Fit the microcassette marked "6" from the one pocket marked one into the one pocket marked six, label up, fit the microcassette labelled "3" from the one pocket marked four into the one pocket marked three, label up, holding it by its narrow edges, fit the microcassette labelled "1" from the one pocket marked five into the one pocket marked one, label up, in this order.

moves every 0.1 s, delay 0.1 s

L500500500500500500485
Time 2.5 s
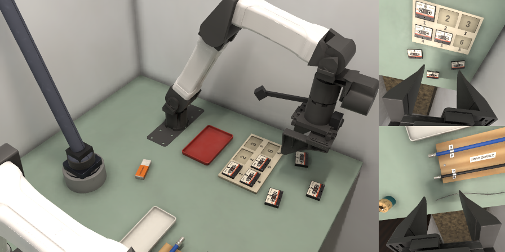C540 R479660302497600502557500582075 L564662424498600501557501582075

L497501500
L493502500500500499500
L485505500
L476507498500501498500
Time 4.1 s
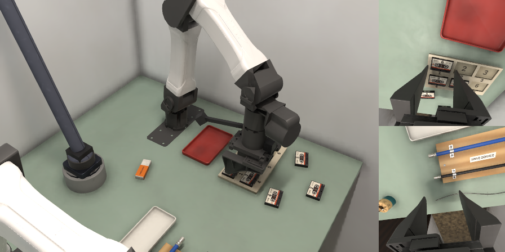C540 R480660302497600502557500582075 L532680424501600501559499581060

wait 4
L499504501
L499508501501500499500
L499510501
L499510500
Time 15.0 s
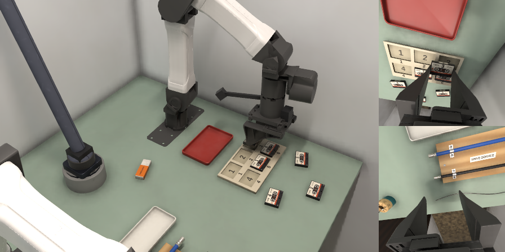C540 R480660302497600502557500582075 L547678447505600494558502581049

L500506503499500501500
L500504501
hold
hold
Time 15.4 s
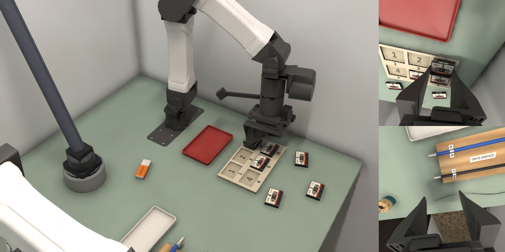C540 R479660302497600502557500582075 L547680450505600493558503581049

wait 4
L500504500501500500500
L500507499
L500508500501500500500
L500506500
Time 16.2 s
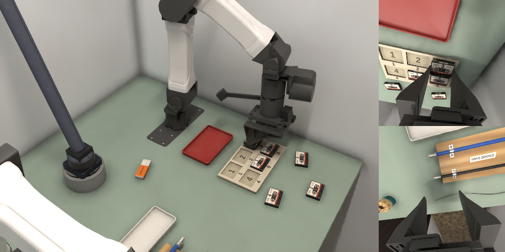C540 R480660302497600502557500582075 L547681450505600494558502581049

L500504503
L500502505
L499503504503500501500
L500503501506500502500
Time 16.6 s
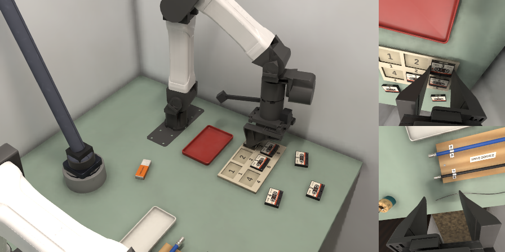C540 R480660302497600502557500582075 L547683450505600494559502581049

L500504499507500503500
L501503498507500503500
hold
hold
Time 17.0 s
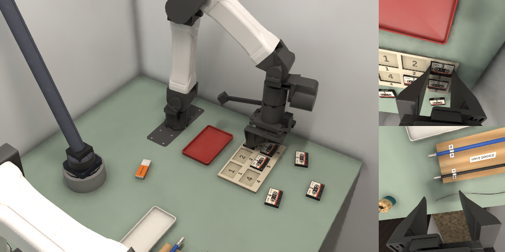C540 R480660302497600502557500582075 L547684450502600502559497581049

hold
L501502498500500500510
L500502499500500500508
L500501499
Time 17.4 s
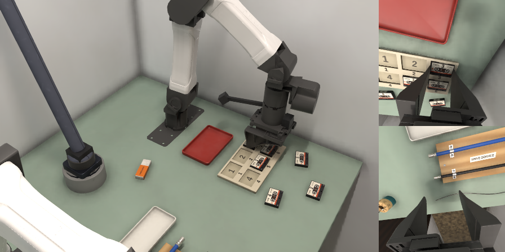C540 R479660302497600502557500582075 L547684450502600503559497581056

hold
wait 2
L500496499
L500491498
L501486490
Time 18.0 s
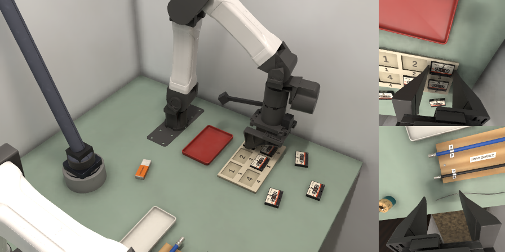C540 R479660302497600502557500582075 L547683450501600503559497581057

L503483479499500500500
L506485465
L507491456
L506501457
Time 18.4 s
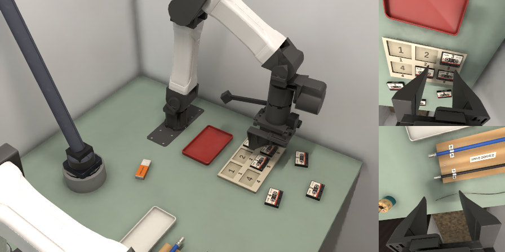C540 R480660302497600502557500582075 L548678441501600502559497581057

L504509467500500500500
L502510481
L500508491
hold
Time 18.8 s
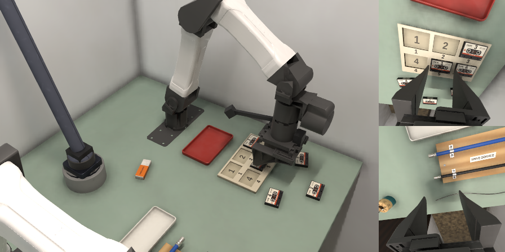C540 R479660302497600502557500582075 L549680431501600503559497581057

L500503498
L499502499500500501500
hold
hold
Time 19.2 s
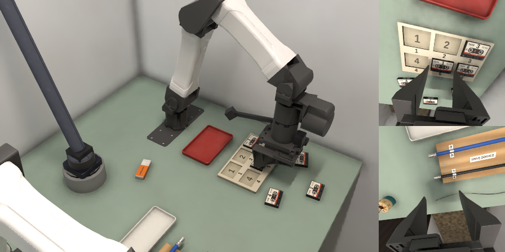C540 R480660302497600502557500582075 L550681430501600502559498581057

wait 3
L500503500500499500500
L501506501
L499508501
L499508501
L499507501
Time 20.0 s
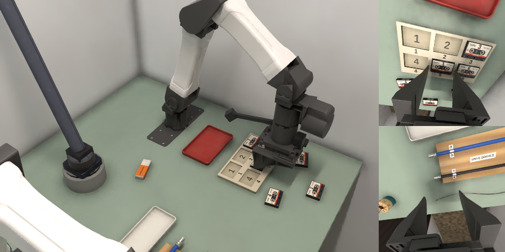C540 R479660302497600502557500582075 L550682431502600502558498581057

L500506501
hold
hold
hold
